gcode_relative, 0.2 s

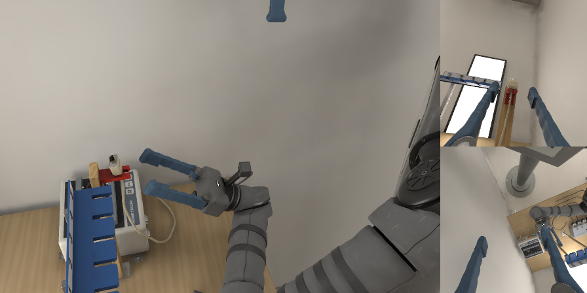R 416 0 546, 0 0 -100, -45 89 0, 124. L 525 288 296, 63 53 57, 64 -77 1, 70. Camera 137 761 883, 34 -67 -66, -89 -46 0

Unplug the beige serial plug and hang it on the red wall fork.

T2 G91 G1 X-14.2 Y-12.4 Z-7.7 A0.2 B-0.3 C-0.1 S89.9
